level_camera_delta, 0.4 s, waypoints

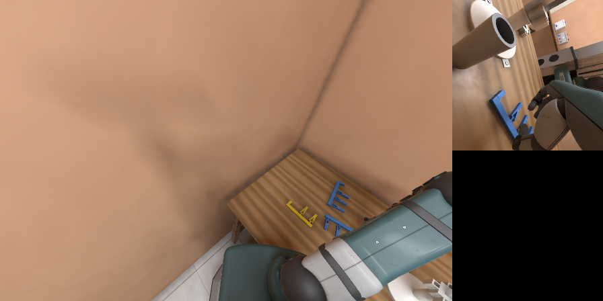R 554 666 188, -36 89 26, -58 0 -81, 17, tips 17 24 107, 17 69 107, 6 43 74. Base. Head 8 46. Camera 719, 0 72 69, 100 0 0

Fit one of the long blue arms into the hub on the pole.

R500555500500500500501t500500500i500500500m500500500 B500500500
